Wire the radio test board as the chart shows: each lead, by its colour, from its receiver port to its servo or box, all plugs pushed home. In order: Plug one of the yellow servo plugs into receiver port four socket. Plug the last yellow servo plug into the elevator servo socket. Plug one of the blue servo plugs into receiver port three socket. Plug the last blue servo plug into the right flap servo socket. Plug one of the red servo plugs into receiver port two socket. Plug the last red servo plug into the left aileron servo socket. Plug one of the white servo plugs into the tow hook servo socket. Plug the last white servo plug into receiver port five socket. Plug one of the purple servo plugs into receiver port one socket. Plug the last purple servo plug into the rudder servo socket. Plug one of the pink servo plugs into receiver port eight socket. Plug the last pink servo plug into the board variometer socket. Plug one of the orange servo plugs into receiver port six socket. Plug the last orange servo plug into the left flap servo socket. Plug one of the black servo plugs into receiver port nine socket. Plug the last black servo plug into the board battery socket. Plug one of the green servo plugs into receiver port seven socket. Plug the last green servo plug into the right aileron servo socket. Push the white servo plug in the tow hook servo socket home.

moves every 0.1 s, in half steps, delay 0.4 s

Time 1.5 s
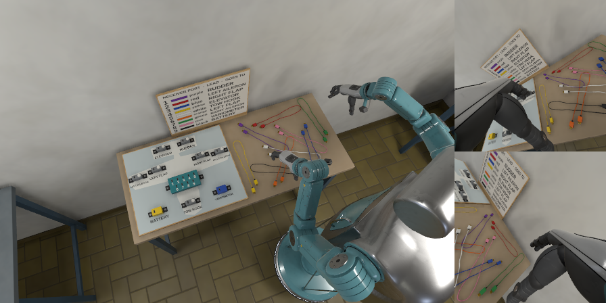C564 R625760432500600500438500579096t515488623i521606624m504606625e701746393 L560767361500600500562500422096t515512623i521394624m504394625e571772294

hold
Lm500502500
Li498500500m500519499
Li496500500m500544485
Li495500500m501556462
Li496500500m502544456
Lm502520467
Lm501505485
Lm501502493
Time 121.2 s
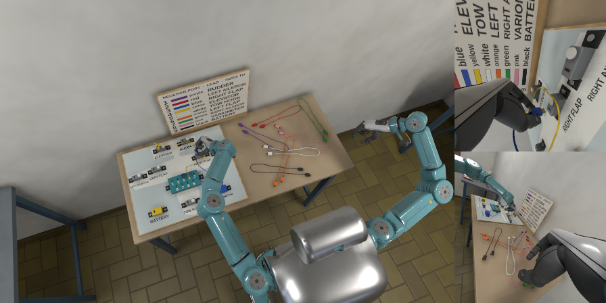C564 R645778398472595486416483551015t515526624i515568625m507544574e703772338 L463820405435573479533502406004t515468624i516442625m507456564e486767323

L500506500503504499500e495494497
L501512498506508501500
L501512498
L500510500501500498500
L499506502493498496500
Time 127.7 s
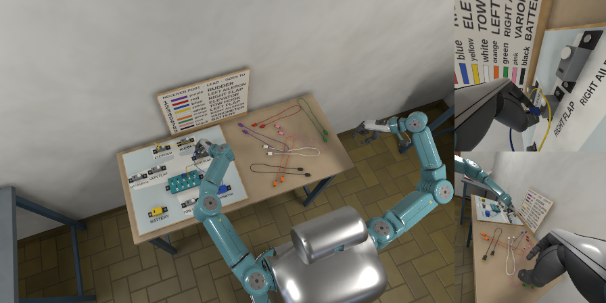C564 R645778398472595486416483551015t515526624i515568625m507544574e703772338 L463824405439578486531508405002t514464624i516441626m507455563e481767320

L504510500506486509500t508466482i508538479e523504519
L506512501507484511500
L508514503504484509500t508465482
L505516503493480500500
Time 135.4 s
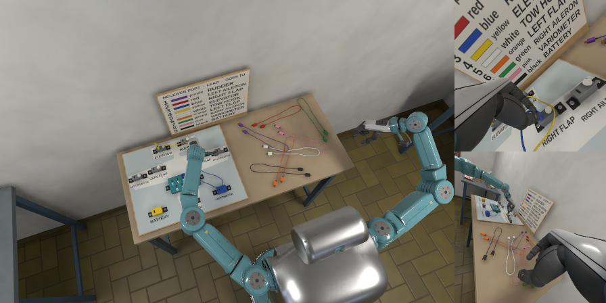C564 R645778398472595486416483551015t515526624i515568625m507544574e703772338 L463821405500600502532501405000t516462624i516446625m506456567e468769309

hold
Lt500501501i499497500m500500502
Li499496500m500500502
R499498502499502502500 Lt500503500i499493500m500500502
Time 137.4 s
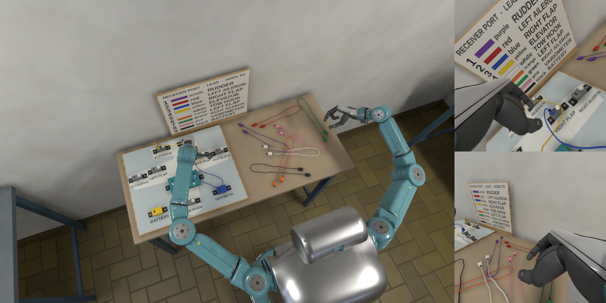C564 R617794430439574474457496590015t515526624i515568625m507544574e684781358 L462794390506600504517503401015t515474624i515432625m506457574e459760293

R502500501502502501500 L495480398506532487500
L495482398506530487500
R500500500 L494482400506530487500
L493478401505528489500
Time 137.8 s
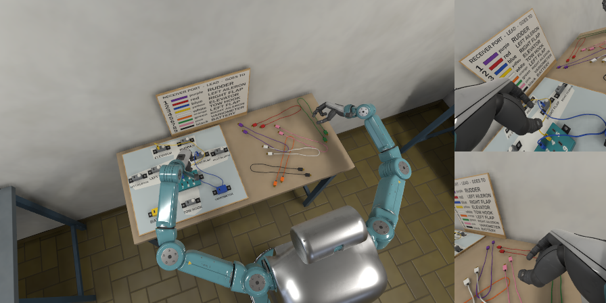C564 R610800439434571475465500594015t515526624i515568625m507544574e676783363 L461787370516598507493508401015t515474624i515432625m506457574e452764274

L494472404504524490500
L494470411504520490500
L497480444501514494500
L498494480
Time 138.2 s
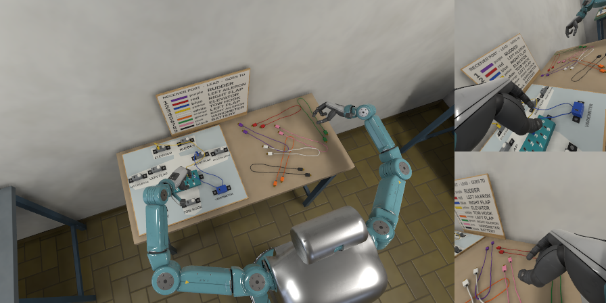C564 R610800438434571476465500594015t515526624i515568625m507544574e677783362 L460783348525596507473514405015t515474624i515432625m506457574e450767258

hold
hold
L500500500 B500501500
B504506500
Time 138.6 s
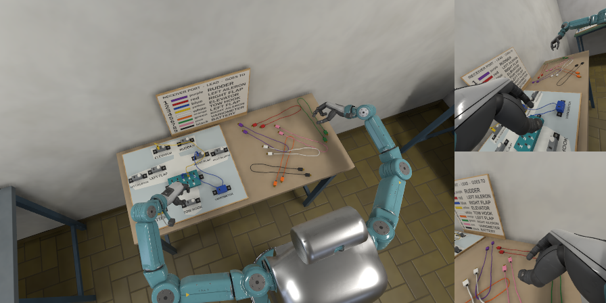C564 R610799438434571476465500594015t515526624i515568625m507544574e677783362 L459778336530595507464518408015t515474624i515432625m506457574e450768250

L500500500 B511515500
B518526500
B525535501
B530543501
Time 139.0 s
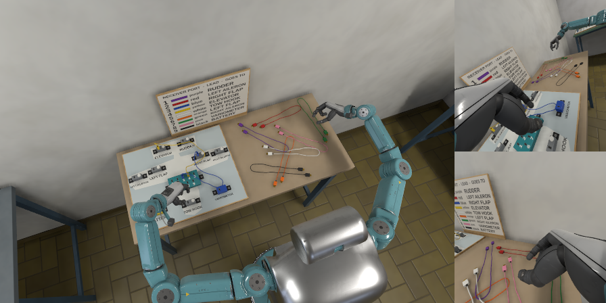C564 R610799439433571476465500594015t515526624i515568625m507544574e676783363 L458778336530595506464517408015t515474624i515432625m506457574e449768250

B533547500
B535550500
B535550501
B533547501
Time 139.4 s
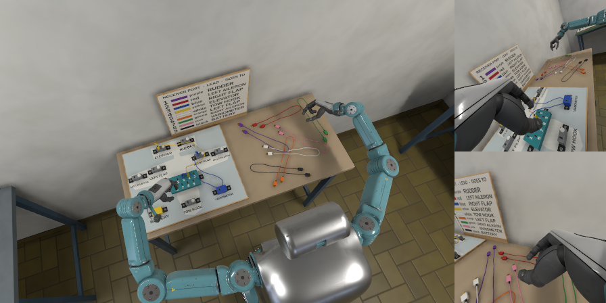C564 R592800444434571475465500594015t515526624i515568625m507544574e658783368 L441778341530595506464517408015t515474624i515432625m506457574e432768255

B530542500
B525535500
B519527500
B511517500
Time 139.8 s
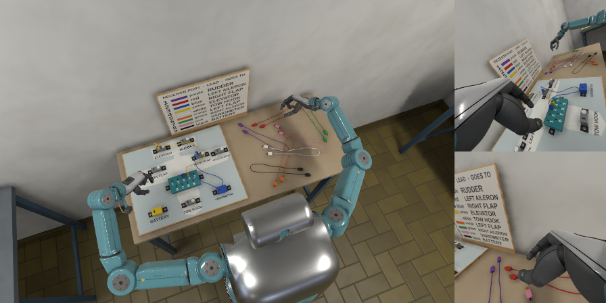C564 R565800451434571475465500594015t515526624i515568625m507544574e632783376 L414779348530595506464517408015t515474624i515432625m506457574e406768263

B504506500
hold
hold
hold
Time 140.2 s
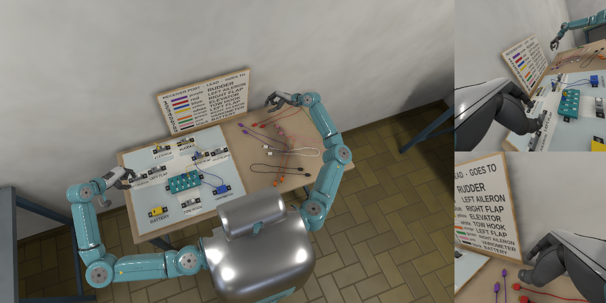C564 R550800456434571475465500594015t515526624i515568625m507544574e618783380 L399779353530595506464517408015t515474624i515432625m506457574e391768267

hold
hold
hold
hold
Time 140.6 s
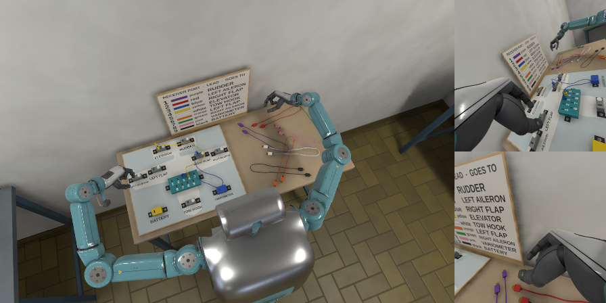C564 R551800456434571475465500594015t515526624i515568625m507544574e618783380 L400778353530595506464517408015t515474624i515432625m506457574e391768267

hold
R496544507500496500500
R492588514500492500500
R488608516500488500500
R490602513500488500500
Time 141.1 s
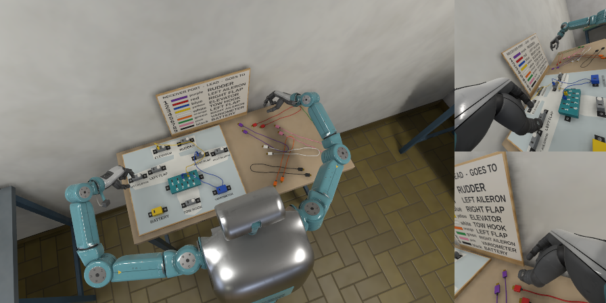C564 R551800456434571475465500594015t515526624i515568625m507544574e618783380 L400778353530595506464517408015t515474624i515432625m506457574e391768267

R492586509500490500500
R496568507500494500500
R498538503
R500514500
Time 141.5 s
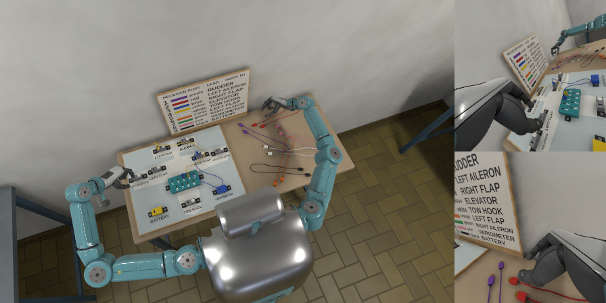C564 R549820458436571470458500591015t515526624i515568625m507544574e609791382 L400778353530595506464517408015t515474624i515432625m506457574e391768267

hold
hold
hold
R482504491
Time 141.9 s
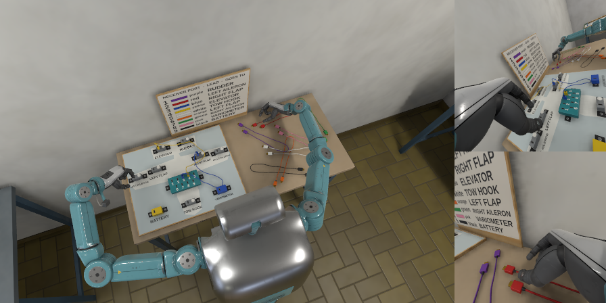C564 R548829459436570468455500589015t515526624i515568625m507544574e604794383 L400778353530595506464517408015t515474624i515432625m506457574e391768267

R465508481
R462514478500502500500e518510490
R468516483
R479520489500502500500
R484522492
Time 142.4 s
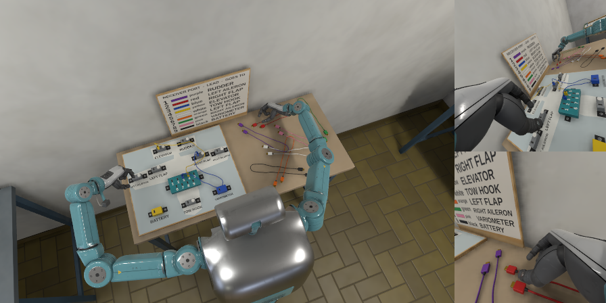C564 R545830457437571469455500590015t515526624i515568625m507544574e606796382 L400778353530595506464517408015t515474624i515432625m506457574e391768267

R490522494
R495518497
R498510499
hold
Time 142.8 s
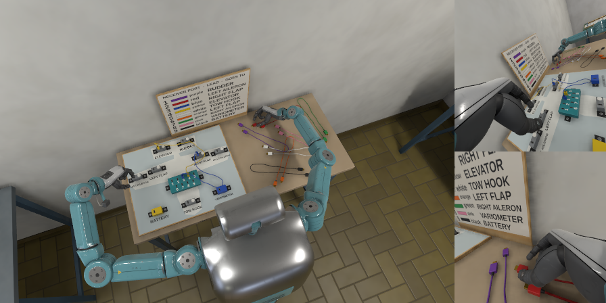C564 R539834455436571469457500590015t515526624i515568625m507544574e607798381 L400778353530595506464517408015t515474624i515432625m506457574e391768267

Ri500501500
hold
Rt499499500
hold
Rt499502500i500498500
Rt499504500i500496500
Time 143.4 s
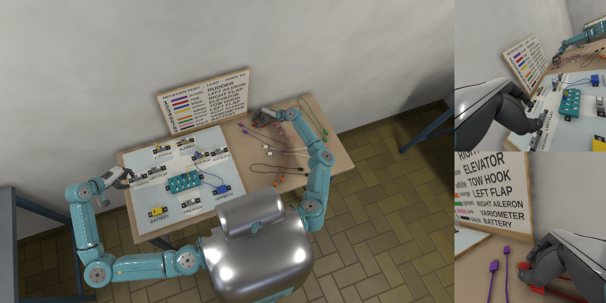C564 R539836454436570470457500590015t516526624i515567625m507544574e607799381 L400778353530595506464517408015t515474624i515432625m506457574e391768267

hold
Rt499504500i500495500
Rt499504500i500495500
Ri500495500
Rt499504500i500494500
Rt499504500i501494500
Rt499504500i501493500
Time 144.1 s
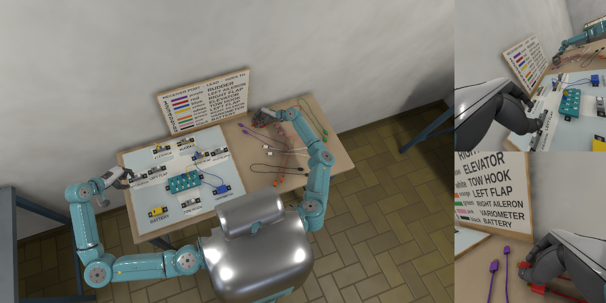C564 R539836454436570470457499590009t516530624i516564626m507544574e607799381 L400778353530595506464517408015t515474624i515432625m506457574e391768267

Rt499503499i500495498
Rt499507497i501491496m500500498
Rt500512496i502486494m500500497
Rt500513496
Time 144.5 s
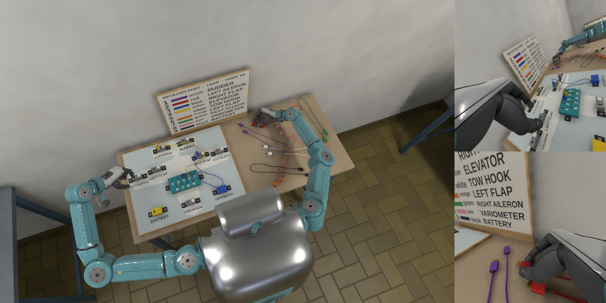C564 R539836454436570470457499590005t516532625i516560627m507544574e607799381 L400778353530595506464517408015t515474624i515432625m506457574e391768267

Rm500500497
Rm500500497
Rm500500497
hold
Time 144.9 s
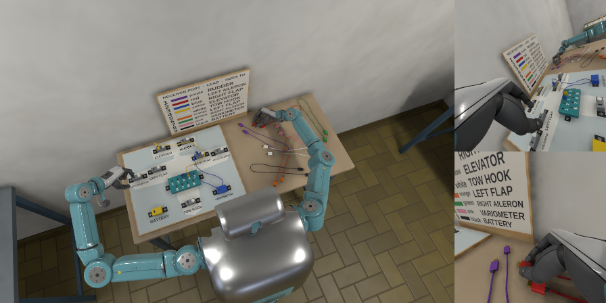C564 R539836454436570470457499590004t517533624i516558625m507544571e607799381 L400778353530595506464517408015t515474624i515432625m506457574e391768267

Rm500500497
hold
Rt499509497i501491497
Rt500503499i500497499m500500501
Rt500499500i500501500m500500502
Rt500499500i500502500
Rt500498500i500503500
Rt500498500i500503500
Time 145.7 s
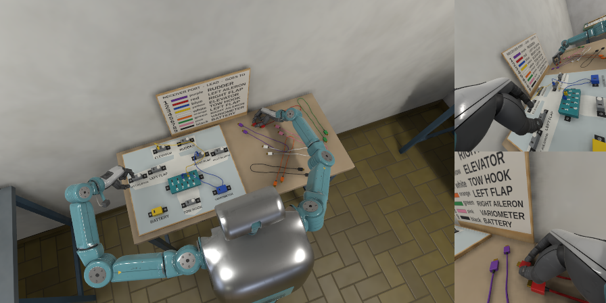C564 R539836454436570470457500590004t517533624i516559625m507544566e607799381 L400778353530595506464517408015t515474624i515432625m506457574e391768267

R500506500t499494500i499508500m500500501
Rt498493500i499510500m500500502
Rt497492500i498511500
Rt497493500i499509501m499500502
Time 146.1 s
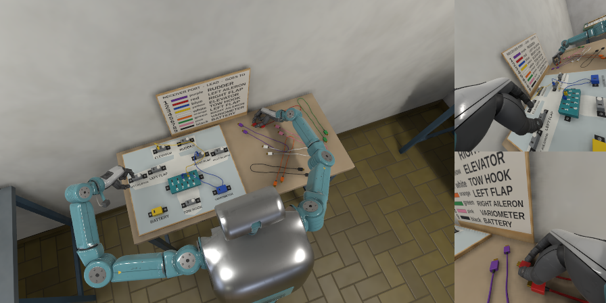C564 R539836454436570470457500590006t517531624i516560625m507544568e607799381 L400778353530595506464517408015t515474624i515432625m506457574e391768267

Rt496495500i498507501m499500502
Rt498500501i500503501m500499504
Rt499507499i500496499m500499502
R503498499t500513498i501491498m500500498
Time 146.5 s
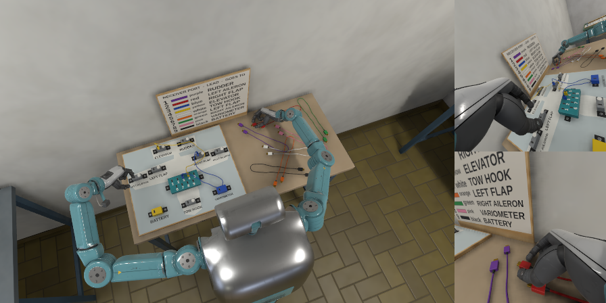C564 R538836454436570470457500590016t517525624i516568624m507544570e606799381 L400778353530595506464517408015t515474624i515432625m506457574e391768267

R504488500t499515497i501488497m500500497
R520478510t500511498i501491498m500500497
R536474518i500494499m500500497
R545476523t499489503i498508503m500500502
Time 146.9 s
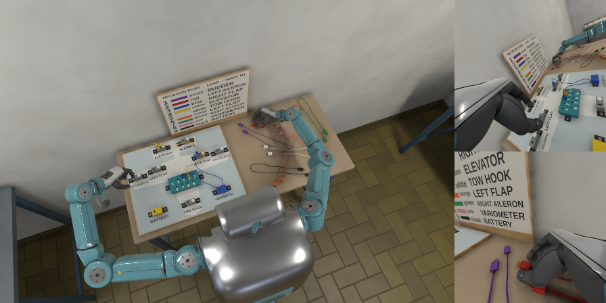C564 R539836454436571469457500590012t516528623i516567624m506543573e607799381 L400778353530595506464517408015t515474624i515432625m506457574e391768267

R543478522i499509503m500499503
R525486513
R510496504m500500502
Rt500498500m500501502
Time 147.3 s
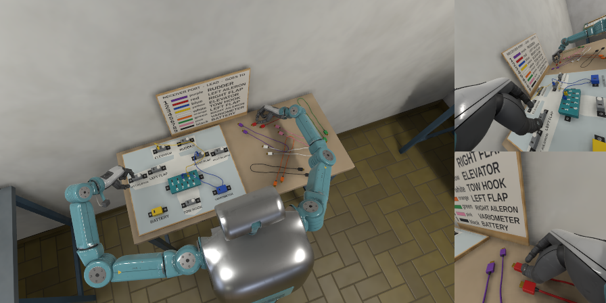C564 R545831457436571470457500590000t516537622i516559623m506543569e607796382 L400778353530595506464517408015t515474624i515432625m506457574e391768267

hold
hold
hold
R483504494498504503500
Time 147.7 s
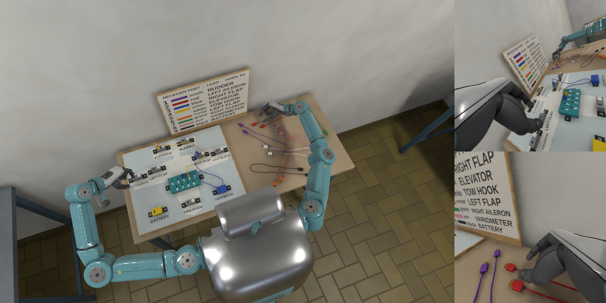C564 R549829459436571469457500590014t515526625i516567625m506543573e606794383 L400778353530595506464517408015t515474624i515432625m506457574e391768267

R465510488496510510500
R463516484495510511500
R468520487495508511500
R478522491
R484522495499502502500
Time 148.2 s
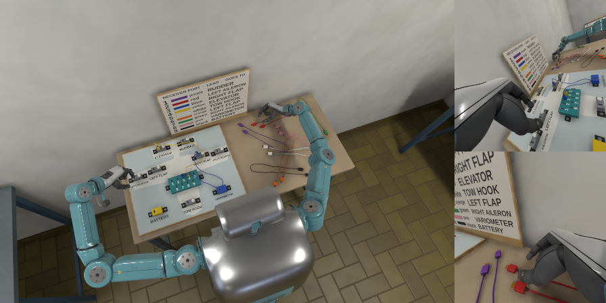C564 R545830458433568471460500592015t515526625i516567625m506543574e608796381 L400778353530595506464517408015t515474624i515432625m506457574e391768267

R490520496
R495518497
R498512499
hold
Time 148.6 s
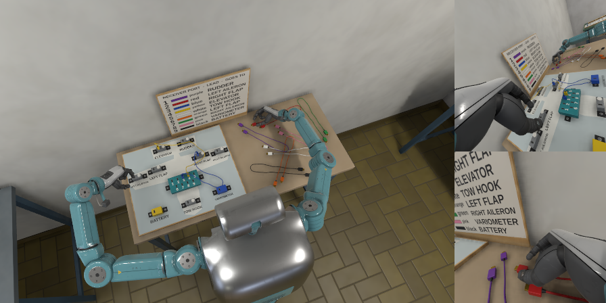C564 R539834456429564472463500593015t515526625i516567625m506543574e608801380 L400778353530595506464517408015t515474624i515432625m506457574e391768267

hold
Rt498503500i499498500
Rt498506500i499496500
Ri499495500
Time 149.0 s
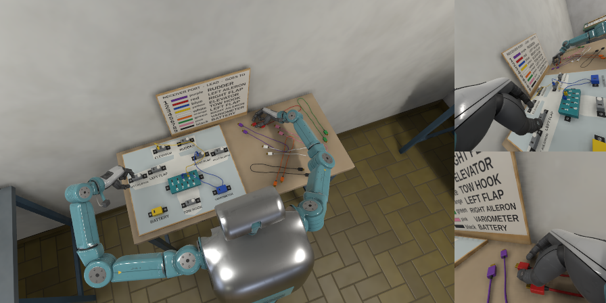C564 R539836456428564472464500593014t517526625i516567625m506543574e607801380 L400778353530595506464517408015t515474624i515432625m506457574e391768267

Rt499506500i500494500
Rt499506500i501494500
Rt499506500i501493500
Rt499506499i501493499
Rt498504498i500495498
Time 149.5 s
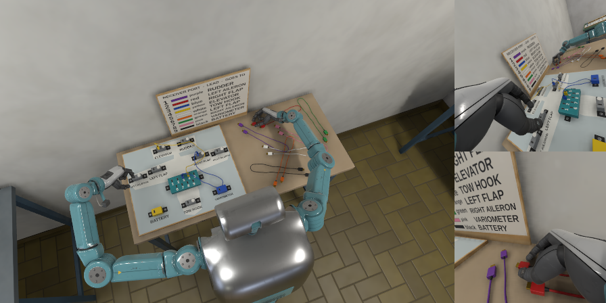C564 R539836456428564473464499593008t516531625i515564626m506543574e607801380 L400778353530595506464517408015t515474624i515432625m506457574e391768267

Rt499509497i501491497m500500498
Rt500513495i502487495m500500497
Rt500515495i502486495
Rm500500497
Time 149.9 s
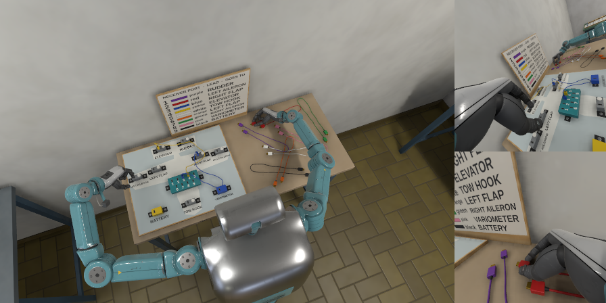C564 R539836456428564472464499593004t517533625i516561626m506543574e607802380 L400778353530595506464517408015t515474624i515432625m506457574e391768267

Rt499513496m500500497
Rm500500497
hold
Rm500500497
